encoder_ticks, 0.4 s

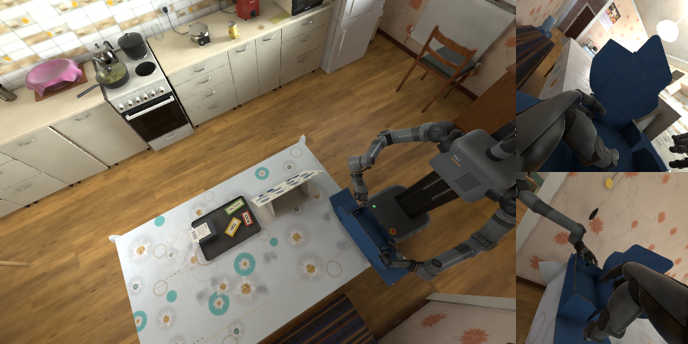R joints 12 38 -7 113 86 -69 -46, 531 -144 124, 16 38 -91, 27 87 41, 55, tips 17 0 124, 28 98 126, 6 44 75, -13 40 67. L joints 0 22 -1 100 92 -50 21, 561 141 77, 3 -99 -12, -100 -4 9, 43, tips 17 -6 123, 27 -89 125, 6 -43 75, -13 -40 67. Torso joints 595. Base. Camera 1182 35 1403, -13 -43 -89, -90 42 -7
2184,2483,1971,3339,3028,1262,1526,55,17,0,124,28,98,126,6,44,75,-13,40,67,2051,2296,2036,3191,3093,1485,2286,43,17,-6,123,27,-89,125,6,-43,75,-13,-40,67,595,0,0,2048

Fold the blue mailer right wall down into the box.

2018,2496,2011,3450,2963,1324,1355,42,17,6,124,28,90,125,6,44,75,-13,40,66,2054,2290,2037,3169,3100,1479,2276,49,5,-5,121,28,-97,124,6,-43,74,-13,-40,67,594,0,0,2048
